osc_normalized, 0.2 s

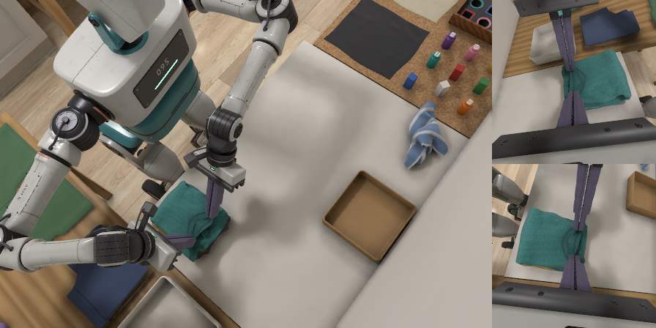R 402 -319 95, 20 35 -91, 98 -11 17, 2. L 412 -226 97, 8 -59 -81, -98 11 -17, 2. Base. Camera 692 -330 1065, -26 25 -93, 85 52 -10

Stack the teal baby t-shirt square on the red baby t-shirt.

[0.013, 0.001, -0.015, 0.000, 0.000, 0.000, 0.74, 0.013, 0.000, -0.015, 0.000, 0.000, 0.000, 0.73, 0.000, 0.000, 0.000]
